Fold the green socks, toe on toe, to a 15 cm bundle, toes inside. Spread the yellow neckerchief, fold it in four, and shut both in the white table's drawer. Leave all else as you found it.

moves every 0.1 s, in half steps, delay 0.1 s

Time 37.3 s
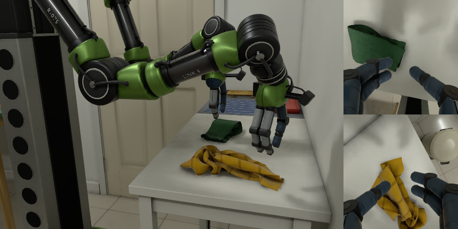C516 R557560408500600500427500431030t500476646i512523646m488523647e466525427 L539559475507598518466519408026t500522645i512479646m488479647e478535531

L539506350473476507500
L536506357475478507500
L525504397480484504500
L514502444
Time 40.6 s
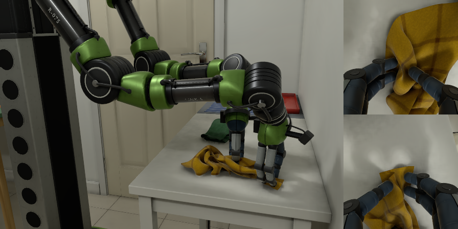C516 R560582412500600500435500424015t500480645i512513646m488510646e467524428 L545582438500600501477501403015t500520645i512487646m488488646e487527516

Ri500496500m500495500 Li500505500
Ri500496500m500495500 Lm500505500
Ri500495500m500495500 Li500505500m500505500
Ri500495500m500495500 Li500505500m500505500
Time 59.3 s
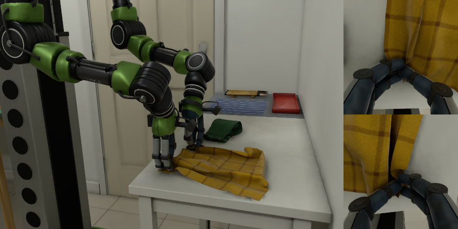C516 R499582433500600499464499407000t500493645i512504647m488505647e415502447 L519582467501600500456501410000t500506645i512496646m488496646e466501539

R537386483 L533384492500496500500
R554370471500498500500 L547368491500494500500
R570362462 L563362488500490500500
R581358456500496500500 L571358486500490500500
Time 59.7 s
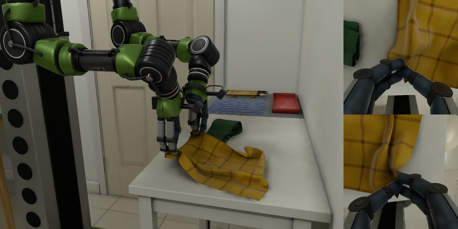C516 R503568431500600499464499407000t500493645i512503647m488504647e417502446 L523568466501600500457500410000t500506645i512496646m488496646e466501539

R587354453500496502500 L577356485500488502500
R588354451500496500500 L577354485500488502500
R588356451500496500500 L577356485500488500500
R588360451500496500500 L577360487500490500500
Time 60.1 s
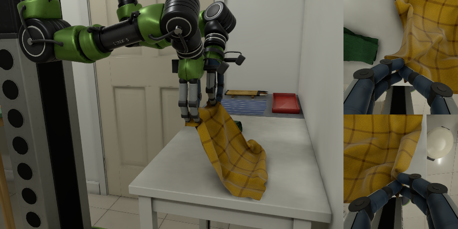C516 R517544424500600499466499406000t500493645i512503647m488504647e432501440 L535544463500600500463500407000t500506645i512496646m488496646e474498534

R593370452502496500500 L584370484500492500500
R601382452 L596384480500494500500
R613400452500498500500 L611400473500496500500
R621412450 L622412467
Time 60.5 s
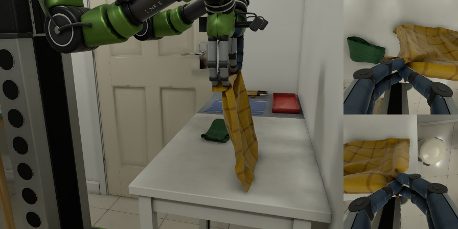C516 R533523415500600500468500405000t500493645i512503647m488504647e452495431 L549523461500600500467500405000t500505644i512496646m488497646e487492526

R625422452 L628422465
R616436455 L620438467
R570488472 L572490482
R511546494 L513546502
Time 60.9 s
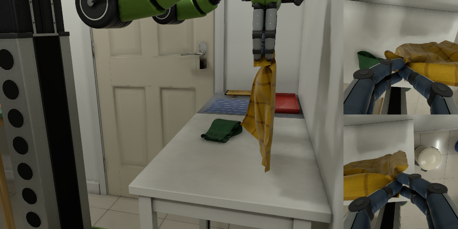C516 R553510407499600500468500405000t500493645i512503647m488504647e472481423 L570510455500600500468500405000t500506644i512496646m488497646e505479517

R448592518 L449592520
R408610532 L409610534
R387614538 L387614540
R381616539 L382616541
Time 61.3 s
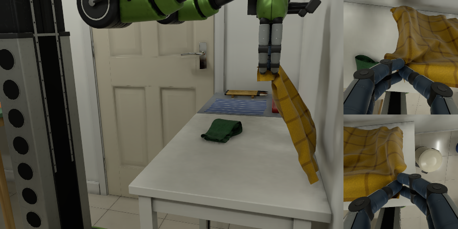C516 R551520408500600500468500405000t500493645i512503647m488504647e468485424 L568520455500600500468500405000t500506645i512497646m488497646e502482519

R383616539 L384616541
R385616538 L386616540
R386616540 L386616540
R384614541 L384616543
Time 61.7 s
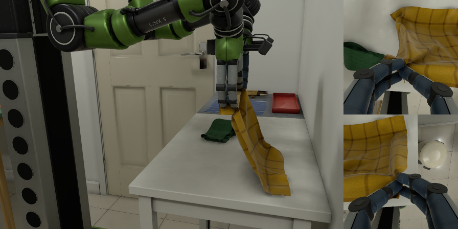C516 R532539414500600500468500405000t500493645i512503647m488504647e448496432 L549539462500600500468500405000t500506645i512497646m488497646e484494529

R382614541 L382614543
R383612539 L382614541
R385612538 L386612540
R389608538 L389610539
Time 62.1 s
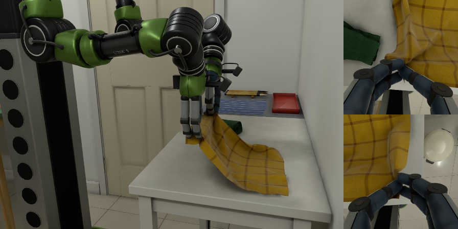C516 R513558420500600500468500405000t500493645i512503647m488504647e429501440 L530558468500600500468500405000t500506645i512497646m488497646e467500539

R397596536 L397598536
R406582532 L405584535
R425568524 L424570527
R445558519 L443560521
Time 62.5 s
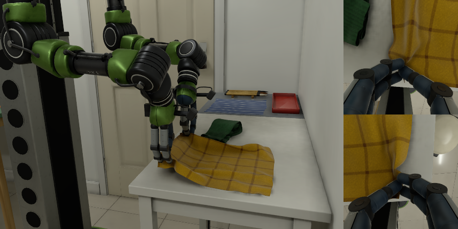C516 R496575426500600500468500405000t500493645i512503647m488504647e415502447 L513575474500600500468500405000t500506645i512497646m488497646e456502548

R467540510 L468540512
hold
hold
hold
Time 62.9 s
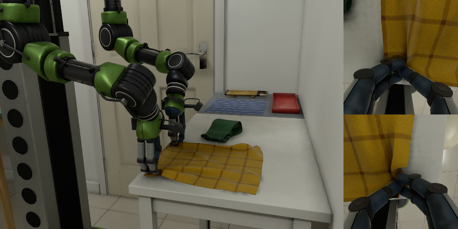C516 R489582428500600500468500405000t500493645i512503647m488503646e410502450 L506582477501600500468500405000t500506644i512497646m488497646e452502552

R495500497 L499502504
R495500495t500519489i500486492m500486492 L499502506t500482490i500514492m500513493
R494500491t500501497i500503498m500503498 L502502510t500500497i500497498m500497498
R494500491t500484500i500519500m500516500 L502502512t500517501i500484500m500483500
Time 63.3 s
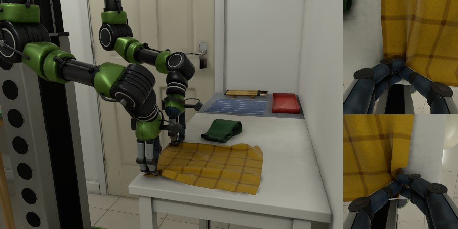C516 R489582428500600500468500405000t500493645i512503647m488503646e410502450 L506582477500600499468499405000t500506644i512497646m488497646e452502552

R496500489t500482500i500518500m500522500 L503502514t500521501i500478500
R496500491t500479501i500522501m500521501 L502500512t500523502i500478501m500478501
R496500491t500485501i500518500m500514501 L502502510t500519501i500486501m500487501
R494500491t500489501i500515500m500509501 L502502508t500515501i500494501m500493501
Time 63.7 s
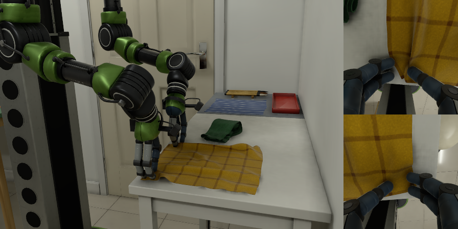C516 R489583426500600500468500405025t500477645i512519646m488520646e411502450 L506582479500600499468500405024t500522644i512479646m488481646e451502552

R494500491i500506500m500507500 L502502508i500499500
R496496491t500497500i500500501m500502500 L502498510
R498472490t500509498i500491499m500492498 L504474509t500503501
R504448489500494500500t500520495i500485497m500484497 L510450508500506500500t500500501
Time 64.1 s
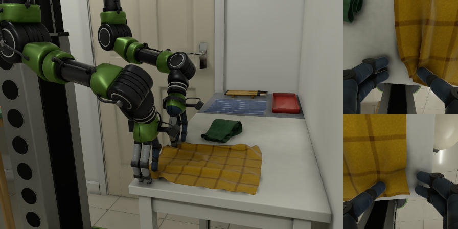C516 R488582425500600500468500405045t500468645i512531646m488529646e411502450 L507582480500600499468500405043t500534645i512474646m488475647e451502553

R521442484493460497500t500502500i500498500m500498500 L530442498501536496500t500496501
R543452478487422494500t500502500i500497500m500498500 L549452491504574491500t500493500
R564466472482390491500t500492503i500505502m500507502 L570466481506604489500t500493500
R576476469480376490500 L579476477506618489500
